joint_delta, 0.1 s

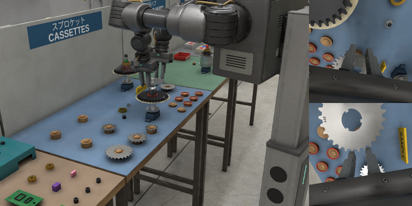R joints 97 10 -122 78 -53 18 62, 586 -96 113, -3 15 -99, 99 17 0, 22. L joints 91 6 -108 79 -64 6 84, 564 31 112, 3 -15 -99, 98 18 0, 22. Torso joints 827. Base. Camera -458 1182 648, 60 -71 -38, -77 -64 0

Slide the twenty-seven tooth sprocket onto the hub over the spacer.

R547483523530484529517500 L541551539589467503560499 B500500500
